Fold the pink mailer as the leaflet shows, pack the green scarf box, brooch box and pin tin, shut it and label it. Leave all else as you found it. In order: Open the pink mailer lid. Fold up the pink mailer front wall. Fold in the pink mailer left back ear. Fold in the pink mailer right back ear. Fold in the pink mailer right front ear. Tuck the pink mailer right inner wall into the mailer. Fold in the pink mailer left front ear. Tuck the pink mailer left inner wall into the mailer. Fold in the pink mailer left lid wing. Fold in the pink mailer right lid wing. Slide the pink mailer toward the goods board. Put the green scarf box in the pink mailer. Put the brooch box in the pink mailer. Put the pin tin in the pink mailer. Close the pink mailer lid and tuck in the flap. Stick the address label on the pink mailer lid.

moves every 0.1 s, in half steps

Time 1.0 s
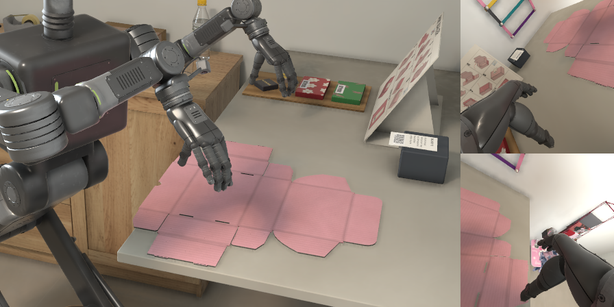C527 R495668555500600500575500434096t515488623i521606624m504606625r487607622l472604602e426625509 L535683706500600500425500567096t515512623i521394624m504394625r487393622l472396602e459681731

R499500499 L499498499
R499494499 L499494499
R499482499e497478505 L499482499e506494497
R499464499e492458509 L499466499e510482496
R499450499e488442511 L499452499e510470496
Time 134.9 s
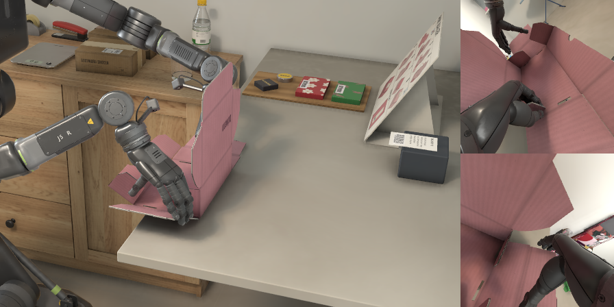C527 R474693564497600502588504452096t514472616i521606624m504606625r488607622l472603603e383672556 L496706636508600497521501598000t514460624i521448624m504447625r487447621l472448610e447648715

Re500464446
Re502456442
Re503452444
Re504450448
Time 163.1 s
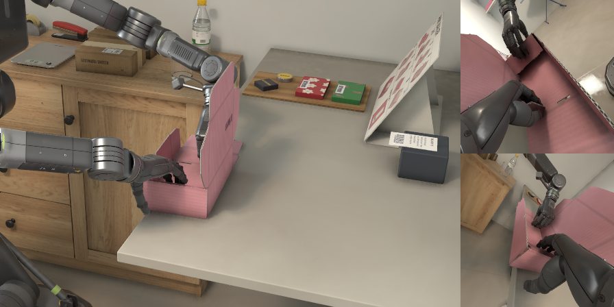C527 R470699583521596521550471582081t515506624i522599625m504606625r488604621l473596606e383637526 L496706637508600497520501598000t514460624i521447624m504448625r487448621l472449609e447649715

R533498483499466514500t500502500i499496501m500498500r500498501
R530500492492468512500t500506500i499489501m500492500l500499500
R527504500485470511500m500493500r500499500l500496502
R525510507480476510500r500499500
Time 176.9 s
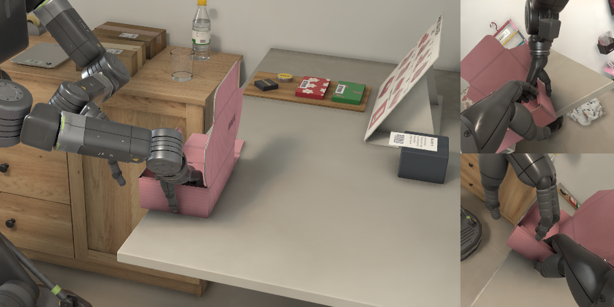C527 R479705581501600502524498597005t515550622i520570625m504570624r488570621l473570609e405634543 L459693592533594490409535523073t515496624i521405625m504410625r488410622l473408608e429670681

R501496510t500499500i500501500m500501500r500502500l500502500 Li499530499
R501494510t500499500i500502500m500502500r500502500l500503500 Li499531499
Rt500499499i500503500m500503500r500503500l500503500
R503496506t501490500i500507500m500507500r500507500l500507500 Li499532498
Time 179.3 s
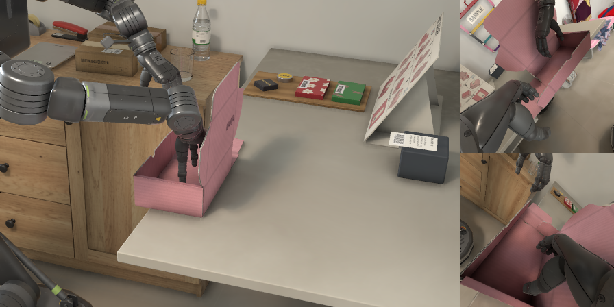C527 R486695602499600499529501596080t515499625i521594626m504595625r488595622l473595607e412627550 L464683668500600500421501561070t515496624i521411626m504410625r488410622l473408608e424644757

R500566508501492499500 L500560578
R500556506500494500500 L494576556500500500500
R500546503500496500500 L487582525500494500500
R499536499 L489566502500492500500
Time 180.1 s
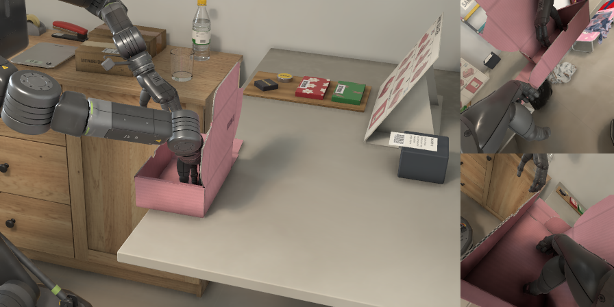C527 R487706604501600500525499597080t515498625i521594626m504593624r488595622l473595607e414636558 L462700677500600500419501559070t515496624i521411626m504410625r488410622l473408608e414642765

Rt501501500
Rm500503502
hold
Rt501502500
Rm499504502
Rt500503500i500501499 L505500493
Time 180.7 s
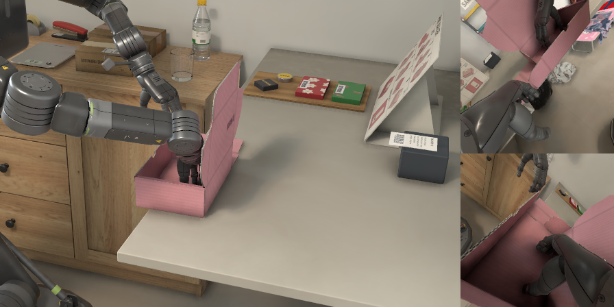C527 R487706604501600501525499597080t515498624i521594626m505592625r488595622l473595607e414636558 L462700677500600500419500559070t515496624i521411626m504410625r488410622l473408608e414642765

Rm498505502
Rt500504500
Rm498506502
Ri500500501
Rt501504501m498506502
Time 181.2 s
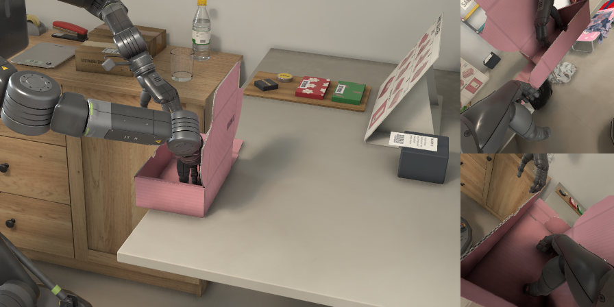C527 R487706604501600501525499597080t515498624i521595625m504593625r488595622l473595607e414636558 L462701677500600500419500559070t515496624i521411626m504410625r488410622l473408608e415643764

L501500486
Ri500499500m498506502 L496502463500502500500
Rt501504501 L504502448500504500500
Rm498507502 L526500445
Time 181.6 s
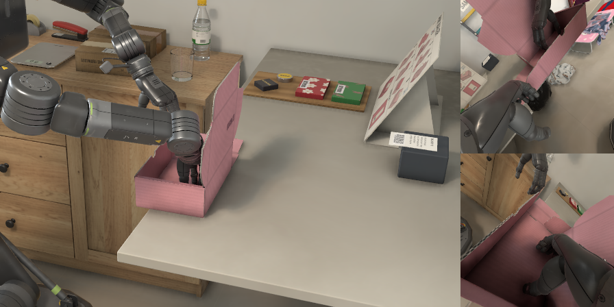C527 R487706604501600501525499597080t515498624i521594626m504593625r488595622l473595607e414636558 L461701673500600500420501560070t515496624i521411626m504410625r488410622l473408608e417647760

Rt501505501 L549498453e539526454
Rm498507502 L562498461
L563498462
Rm498508502 L555498456
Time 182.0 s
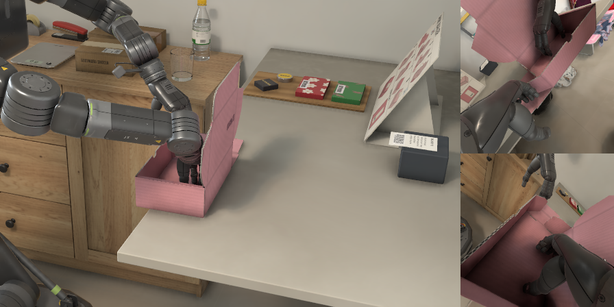C527 R487706604501600501525499597079t515499624i521594625m504593625r488595622l473595607e414636557 L472700663500600500420500560070t515496624i521411626m504411625r488410622l473408608e424652752

L541498444
L526498436
Rm497508502 L509498433
L491498433
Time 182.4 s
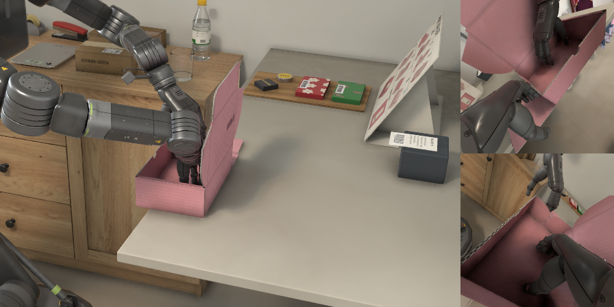C527 R487706603501600501525499597079t515499624i521594625m504594625r488595622l473595607e414636557 L477700652500600500420500560070t515496624i521412626m504410625r488410622l473408608e430657741

L472500439500496500500
Rm497509501 L456502448500492500500i501499499
L450504462500488500500
L448502472500486500500i501499500
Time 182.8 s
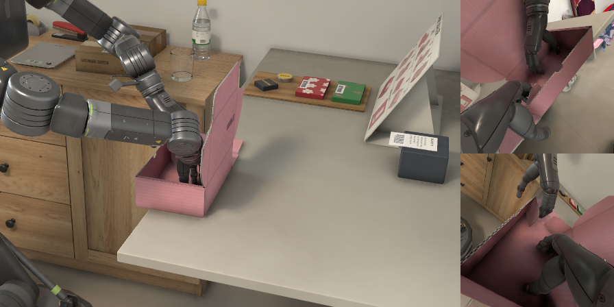C527 R487706603501600501525499597079t515500625i521594625m504594626r488595622l473595607e414636557 L470700642501600500418501557070t515496624i521411625m504410625r488410622l473408608e430662732

L457502482501488501500
hold
L496502498
hold
Li501503500
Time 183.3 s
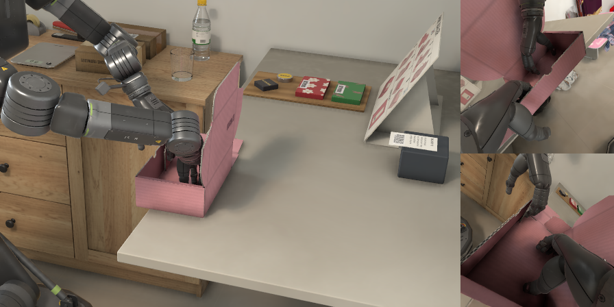C527 R487706603501600501525499597079t515500625i521594625m504594625r488595622l473595607e414636557 L464700640500600500415500552072t515496624i521408625m504410625r488410622l473408608e429665729

L506502500
Rm497509500 L525502501500504500500i501504500e511486506
Rt501503500 L548502508500508500500
L567500526500510500500i500503501
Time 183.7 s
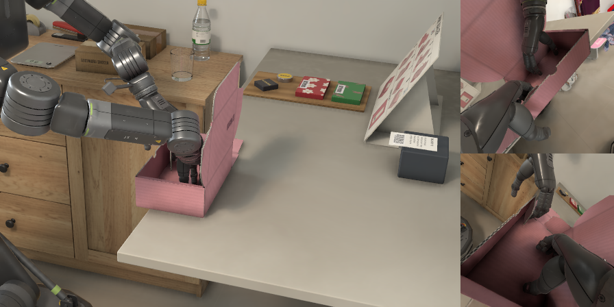C527 R487706603501600501525499597080t515500624i521594625m503597625r488595622l473595607e414636558 L469700641500600500416500555070t515496624i522411625m504410625r488410622l473408608e431663730

R496530498497500503500 L571500549499510501500
L561498574499510499500i499501500
R495528497m499504502 L544500592497510497500i499499500
Rm499503502 L523500603493506493500
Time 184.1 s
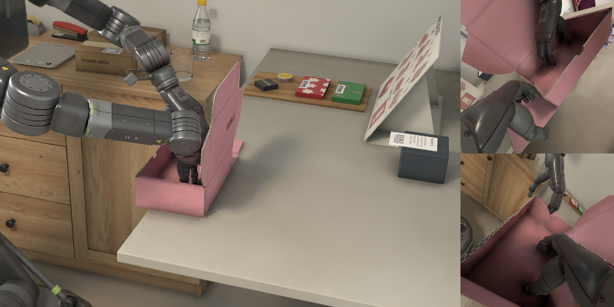C527 R487706603501600501524499597082t516499624i521594625m503598625r488595622l473595607e414636557 L480700656501600499420502560070t515496624i521412626m504410625r488410622l473408608e430656741

L504500606489502488500
Rt500504501m499502502 L486504607488500484500
Rm499502502 L472512600488498484500
Rm500501502 L450528582488496484500
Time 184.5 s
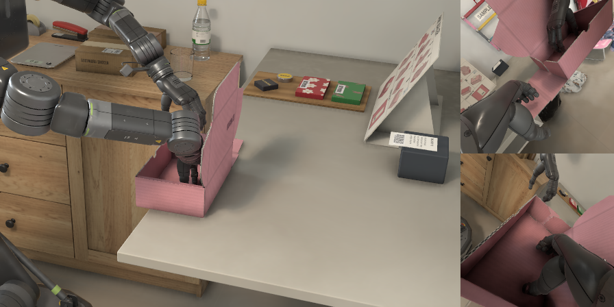C527 R487706604502600501525499597082t516498624i521594625m503597625r488595622l473595607e414636557 L476702676512599491421515559070t515496624i521411626m504410625r488410622l473408608e417646761

Rt499505501 L433542560489496485500
Rm500501502 L428546543489496488500
Rm500500502 L439538531492496491500
Rt500506501i500498501m501500501 L465524518496498496500e468492515
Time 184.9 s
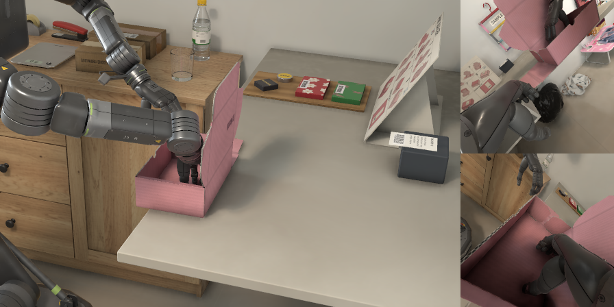C527 R487706604502600501525499597082t515498624i521594625m503597625r488595622l473595607e414636557 L464709684521597485421526556070t515496624i521411626m504410625r488410622l473408608e402642770

Rt500512501i500494501m501497500
Rt500520501i500491501m501495500 L501502499
Rt501526500i500488500m501493500 L503500497
hold
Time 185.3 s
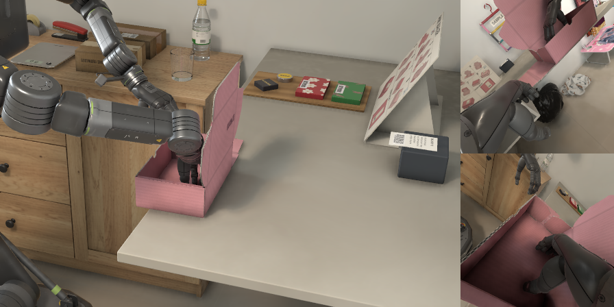C527 R487706604501600500525500597074t515503625i521591626m504594625r488595622l473595607e414636558 L463710685521597485421526556070t515496624i521411626m504410625r488410622l473408608e401641771

Rt500521499i500490500 Le492508500
Rt500511500i500496500 Le476524497
Rt500503500i500499500m500499500 Le462538494
Rt500498500i500501500m500501500 Le454546490
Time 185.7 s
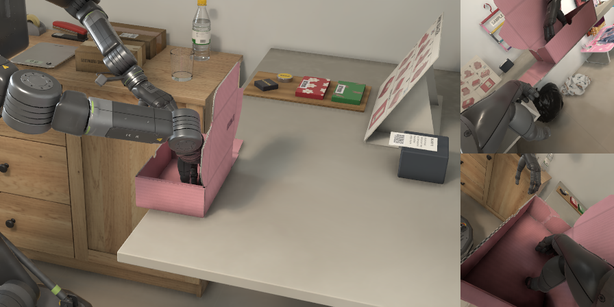C527 R487706604501600500525500597063t515511625i521588626m504591625r488595622l473595607e414636558 L463710685521597485421526556070t515496624i521411626m504410625r488410622l473408608e397645771

Rt500496500i500503500 Le451550485
Rt500494500m500502500 Le449552482
Rt500493500i500504500 Le446554476
Rt500492500i500505500m500502500 Le445556469
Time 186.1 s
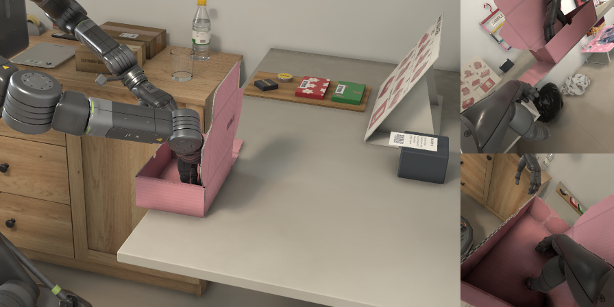C527 R487706604501600500525500597065t515510625i521588626m504592625r488595622l473595607e414636558 L463710685521597485421526556070t515496624i521411626m504410625r488410622l473408608e388655767

L503500497501500499500e444558461
Rt500492500 Le443560454
Rt500491500i500506500 Le444562446
Rm500501501 Le451556445
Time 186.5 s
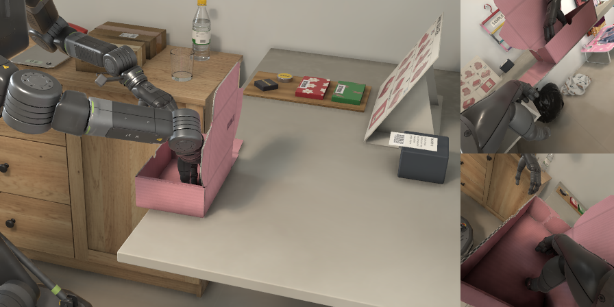C527 R487706604501600500525500597065t515510625i521587626m504593625r488595622l473595607e414636558 L463710685521597485421526556070t515496624i521411626m504410625r488410622l473408608e377666759

hold
hold
Rm500501500
hold
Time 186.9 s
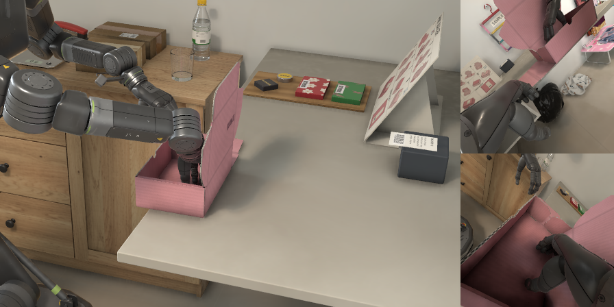C527 R487706604501600499525500597069t515508625i521593626m504592625r488595622l473595607e414636558 L463710685521597485421526556070t515496624i521411626m504410625r488410622l473408608e373671754

hold
L506516495t500496500i500501499m500503500r500503500l500503501
L510534493t500494500i500503499m500505500r500505500l500505501
L513544494t500494500i500504500m500505500
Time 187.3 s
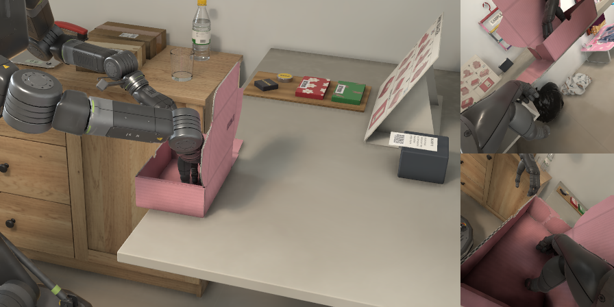C527 R487706604501600499525500597069t515508625i521593626m504592625r488595622l473595607e414636558 L464714685521597485421526556064t515492624i521413625m504414625r488413622l473413609e374671753

L510544493t500496500i500505500m500505500r500505500l500504500
L510544493t500489500i500507500m500503500
L513544494t500499500i500502500r500502500
L528536489t500490500i500505500m500503500
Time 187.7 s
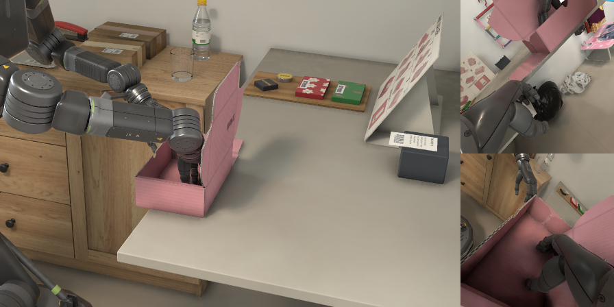C527 R487706604501600499525501597069t515508625i521593626m504592625r488595622l473595607e414636558 L466723684521597485421526556053t515485624i521418625m504417625r488417622l473415609e375674751

L540522485500502500500t500504500i500499500m500501500
L546490488500512500500
L540462497500524500500m500499500e575454545
L531442505500534500500e585424568
